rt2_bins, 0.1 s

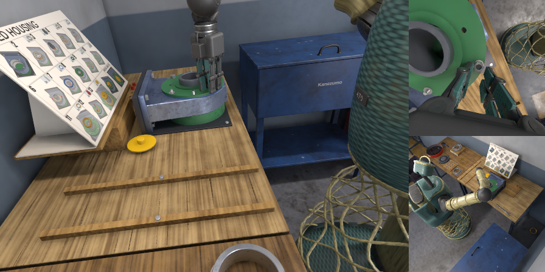R 567 -144 981, 1 -1 -100, -83 56 -1, 25. Base. Camera 481 559 1266, 14 -82 -55, -99 -11 -9

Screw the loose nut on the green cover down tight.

0 120 115 128 128 128 128 201 128 128 128
